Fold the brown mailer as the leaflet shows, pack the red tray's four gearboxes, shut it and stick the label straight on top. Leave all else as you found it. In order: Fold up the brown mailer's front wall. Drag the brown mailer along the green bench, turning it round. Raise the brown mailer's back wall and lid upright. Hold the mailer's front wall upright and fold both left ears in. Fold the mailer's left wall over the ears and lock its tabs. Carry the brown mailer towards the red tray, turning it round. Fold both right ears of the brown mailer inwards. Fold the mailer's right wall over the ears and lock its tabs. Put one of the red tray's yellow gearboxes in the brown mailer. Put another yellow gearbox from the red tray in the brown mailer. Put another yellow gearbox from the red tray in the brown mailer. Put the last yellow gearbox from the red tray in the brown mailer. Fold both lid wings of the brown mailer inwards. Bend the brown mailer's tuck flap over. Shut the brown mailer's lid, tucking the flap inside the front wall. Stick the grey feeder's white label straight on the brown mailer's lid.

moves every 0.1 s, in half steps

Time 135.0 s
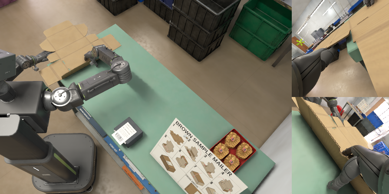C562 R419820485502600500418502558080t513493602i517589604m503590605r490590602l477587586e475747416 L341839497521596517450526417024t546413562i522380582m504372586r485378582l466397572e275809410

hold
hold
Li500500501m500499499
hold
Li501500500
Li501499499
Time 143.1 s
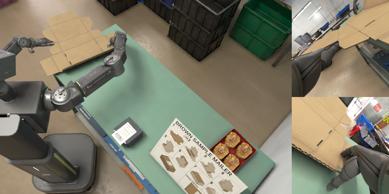C562 R455819518502600495455505589080t513489603i517589604m503590605r490590602l477587586e465752430 L339828517518598505431517430024t547413562i523380582m504371586r485378582l466397572e280790433

hold
R499510496
R499518496 L501500496502500499500i499500500
R498518488497496499500 L505510483504496499500
R495518481497492499500t500501500m500501500 L508524469505490496500
R493516475496488499500 L512534457505488496500
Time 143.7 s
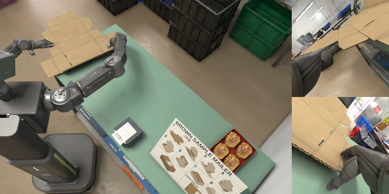C562 R454820517502600497453504588080t513490603i517589604m500593603r490590602l477587586e466753429 L340830514519598508433519428024t546412562i522380582m504371586r485378582l466397572e279792431

R490514472496488499500m502498502 L515536452504486494500
R489512470495486498500m503495503 L514534450505486496500i501499500
R487512469495486498500m503492503 L514534450504486494500
R488510468493486498500t500499500m504489504 L513534453505486496500i501499500
R489510470493486498500i501499501m505487504e504498499 L513532455504488494500
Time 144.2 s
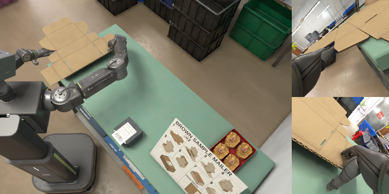C562 R452820512502600498446503584080t513489603i517590604m499597603r490590602l477587586e469752425 L343838504521597514442524422025t546412562i523380582m504371586r485378582l466397572e275800421

R492510477m505486504e500496500 L510522469503492497500
Rm505485504e496498506 Li500500499
R497512491493496498500i500499500m505483504 Li500500499
Rm506483504 L499500498i499500500
Rm506482504 Li500501500
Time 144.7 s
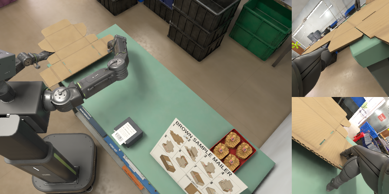C562 R452820510501600498443503582080t513489603i518586605m502594604r490590602l477587586e470751424 L344840501522596515445525421023t546412562i522382585m504371586r485378582l466397572e275804418

R499512492m506482503 Li500498497
R505506496i500504499m505482503
R511498500i500505498m504482503
R516488503
R513484500i500502499m499487502
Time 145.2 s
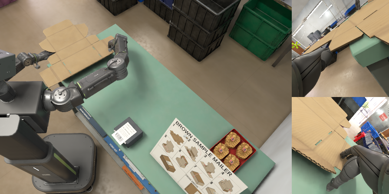C562 R453819511502600496442504582080t513489603i518587605m508579607r490590602l477587586e470751424 L344840501522596515445525421023t546412562i522382585m504371586r485378582l466397572e275804418

R486484478497492497500
R453486451499486498500m498507499
R425492429499480498500m497512498
R414494422500480500500m497512498e524480466 Le502500499
R411498424500480500500
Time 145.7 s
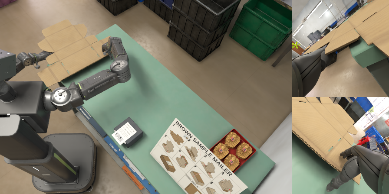C562 R442817500504600496434506575080t513489603i518585605m504588606r490590602l477587586e474748418 L344840501522596515444525421023t546412562i522382585m504371586r485378582l466397572e274804417

R410500426498480501500t500501500
R410500426498478501500
R412502432498480501500
R430510453500486500500
R452518479t501501501
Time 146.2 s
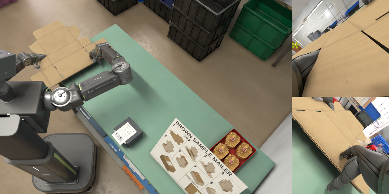C562 R426818487505600496425506566080t512489603i518585605m503589606r490590602l477587586e477746414 L344840501522596515444525421023t546412562i522382585m504371586r485378582l466397572e275804417

R475528496m500501500
R485536499t504502501 L504500499501498502500
R489536500t506506502
Rt508507503
Rt508505502
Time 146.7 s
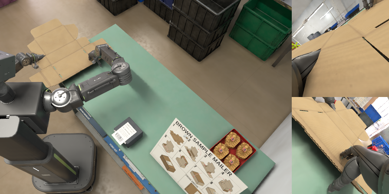C562 R424820486503600497423504564080t509489602i518586605m503590605r490590602l477587586e476748415 L343839500526595515444528422023t546412562i522382585m504371586r485378582l466397572e273803417

Rt508504501
R489524504499502496500t509505502
Rt508504501m501499500
Rt508503501
Rt507502500
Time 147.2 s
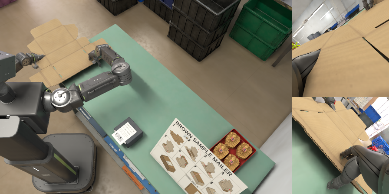C562 R424820486503600497423504564080t514492603i518586605m503591605r490590602l477587586e476748415 L343839500526595515444528422023t546412562i522382585m504371586r485378582l466397572e273803417

Rm500498500
Rt506501500
hold
Rt505501500 Lt501501500
Rt505501500
Rt504501500m500498501
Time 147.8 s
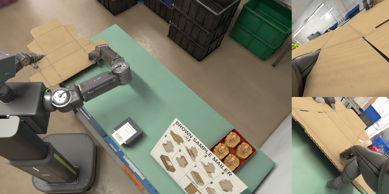C562 R424820486503600497423504564080t515493603i518586605m504590605r490590602l477587586e476748415 L343839500526595515444528422024t546413562i522382585m504371586r485378582l466397572e273803417

Rt503501500
Rt503501500 Lt503501500
Rt503501501m500498501
hold
Rt504501501
Lt499500500
hold
Lt499499500
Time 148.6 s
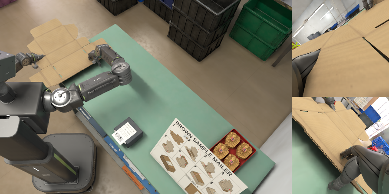C562 R424820486502600497423504564080t511493603i518587605m504590605r490590602l477587586e476748415 L343839500526595515444528422024t548413562i522382585m504371586r485378582l466397572e273803417

Rt505501500 Lt498499500
Lt496498500
Lt498499500
Rm499498500
Li500501500
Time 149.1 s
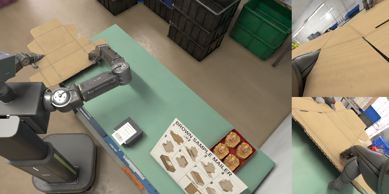C562 R424820486502600497423504564080t511494602i518587605m504590605r490590602l477587586e476748415 L343839500526595515444528422023t546412562i522382585m504371586r485378582l466397572e273803417

Lt501500500i500498497
Rm499498501
Lt499500500
Lt498499500
Lt497499500
Lt496499500
Lt499500500
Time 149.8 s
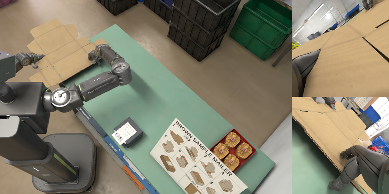C562 R424820486502600497423504564080t511494602i518587605m503589605r490590602l477587586e476748415 L343839500526595515444528422023t545412562i522382585m504371586r485378582l466397572e273803417

Lt503501500
Lt503501500
Lt503501500
Lt502501500
hold
Rm500499500
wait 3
Li500501500
Li501498497
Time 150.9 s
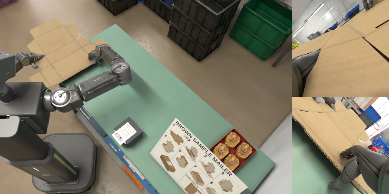C562 R424820486502600497423504564080t511494602i518588605m503590605r490590602l477587586e476748415 L343839500526595515444528422024t547413562i522382585m504371586r485378582l466397572e273803417

Lt500500501
hold
R491524505 Li500497496
R504524516m500499501
R519524529
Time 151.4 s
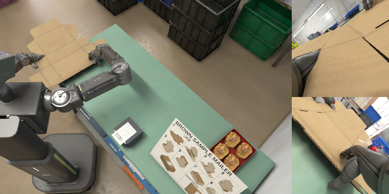C562 R424820487502600497423504564080t513493603i518588605m504590605r490590602l477587586e476748415 L343839500526595515444528422024t547413563i522382585m504371586r485378582l466397572e273803417

R535524543m499499501e487502524
R545524548 Lt499499499
R553522547m496495502
R554520542m494492503
R541518530m493490504 Lt501500500
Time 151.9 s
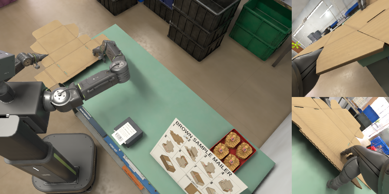C562 R433821497502600498423502564080t516494603i518589604m508597603r490590602l477587586e474750419 L344840501523596516445526421023t547412562i522382585m504371586r485378582l466397572e275804417

Rm492487504
Rt499500501i499501500m493485505
Rt497498501m493484504
R508518499t497497500m493482504 Lt499500500
Rt498498499m493481504
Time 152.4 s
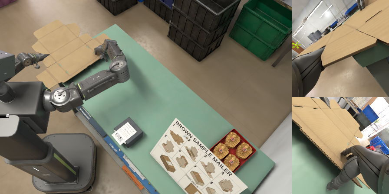C562 R434820498502600499423502564080t513490603i517590604m505597603r490590602l477587586e473750420 L344840501522596516445526421024t548413562i522382585m504371586r485378582l466397572e275804417

Rm493479504
Rm494478504
Rt500501500m495478503 Lt498499500
Rt500503501m496477503
Rt501504501m496477503 Lt501500500
Rt501504502m497476503
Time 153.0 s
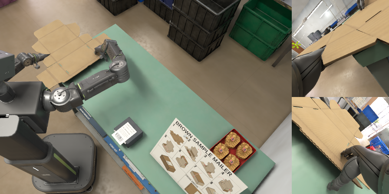C562 R434820498502600499423502564080t512492603i517590604m502594604r490590602l477587586e473750420 L344840501522596516445526421023t546412562i522382585m504371586r485378582l466397572e275804417

Rt501505502 Li500501500
Rm498475503 Li500498497
Rt502504501 Lt501501500
Rt502502500
Rt501500499m500475502 Lt500501500
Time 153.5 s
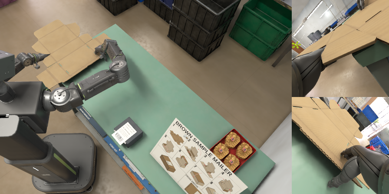C562 R434820498502600499423502564080t513495604i517590604m501592605r490590602l477587586e473750420 L344840501522596516445526421024t548413562i522382585m504371586r485378582l466397572e275804417

Rt501498499
Lt498499500
Rt500499500 Lt499500500
Rt500501500m501475502
Lt499499500
Lt500500501
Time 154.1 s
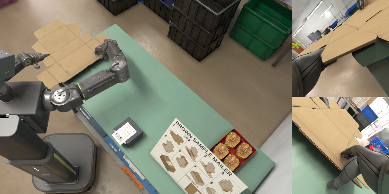C562 R434820498502600500423502564080t514493603i517590604m502591605r490590602l477587586e473750420 L344840501522596516445526421024t546413562i522382585m504371586r485378582l466397572e275804417

hold
Lt501500500
Rm501474502
hold
hold
Li500501500
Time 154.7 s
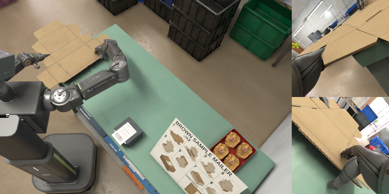C562 R434820499502600500424502565080t514493603i517590604m502591605r490590602l477587586e473750420 L344840501522596516445526421024t547413563i522382584m504371586r485378582l466397572e275804417

Rt499501500 Li500498497
Rm501474502
Rm501473502 Li501496495
hold
Rt500500501
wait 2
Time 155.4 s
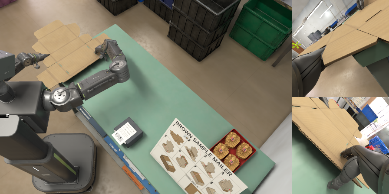C562 R434820499502600500424502565080t513492603i517590604m503590605r490590602l477587586e473750419 L344840501522596516445526421024t547413562i522382584m504371586r485378582l466397572e275804417

Rm501474502 Li500501500
Rt500501500 Li500498497
Li500497496
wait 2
Rt501500500m501475501
Li500501500
Li500498497
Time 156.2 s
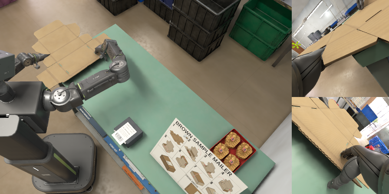C562 R434820499502600500424502565080t513493603i517590604m503589606r490590602l477587586e473750419 L344840501522596516445526421023t547413562i522382585m504371586r485378582l466397572e275804417

hold
hold
R510522492m501476501 L501500497
R519522487t500501500 L498500488500496500500
R529522481 L492500477500492500500
R538522476m501477501 L488500468500490500500
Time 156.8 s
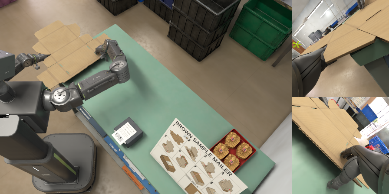C562 R435820498502600500424502565080t514493603i517590604m504587605r490590602l477587586e474750418 L343840500522596516446526420024t547413562i522382585m504371586r485378582l466397572e274805416

R538522476t499499500 L487500469500490500500
R529522481t499498500m500483502 L492500477
R519518489m500484502 L496500489
R512502493t499501500m500485502
R509484495t500499500
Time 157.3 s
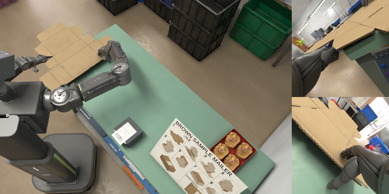C562 R439820495502600500424502565080t513492603i517590604m505586606r490590602l477587586e476750415 L341840495521596517450526417024t547413562i522382585m504371586r485378582l466397572e272807411

R506472494t500498500m499491501
R500464494m499502500
R495462493m499515499
R488466491m499516498
R470474481500496500500e501484496
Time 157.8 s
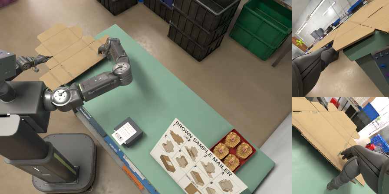C562 R440814494504600497424506565080t513490603i517590604m504582607r490590602l477587586e477748414 L342840495521596517450526417024t547413562i522382585m504371586r485378582l466397572e272807411

R449484470500494500500m500505499
R430492459500492500500
R425498457500490500500
R429512464498490501500
R441528472498490501500
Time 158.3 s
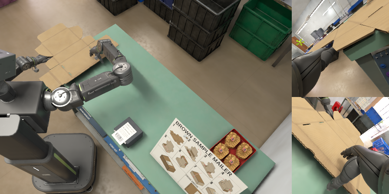C562 R427812487505600497420506560080t513490603i517590604m503589605r490590602l477587586e477746413 L341840495521596517450526417024t547413562i522382585m504371586r485378582l466397572e272807411

R460536485
R478532493
R491526499
R496522499
R497516499 Lt499500500
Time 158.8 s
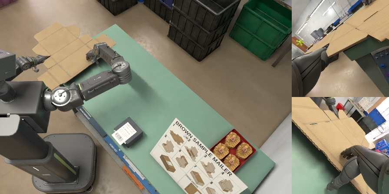C562 R422819485505600496419506558080t513489603i517590604m503589605r490590602l477587586e476748416 L341840495521596517450526417024t547413562i522382585m504371586r485378582l466397572e272807411

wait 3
Lt499500500
hold
Rt500502500
R499506498 Lt501500500
R499512498t501503500m500501500
